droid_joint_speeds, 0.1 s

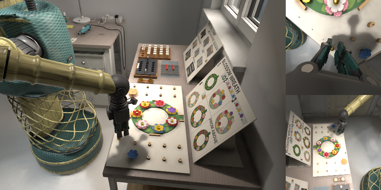R joints 146 54 21 115 -68 -62 0, 644 -402 58, 0 0 -100, 60 -80 0, 19. Torso joints 444. Camera 856 -939 694, -17 77 -61, 98 22 0

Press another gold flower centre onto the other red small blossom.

[-0.06, -0.01, -0.02, 0.00, -0.04, 0.07, 0.01, 0.83, 0.000]
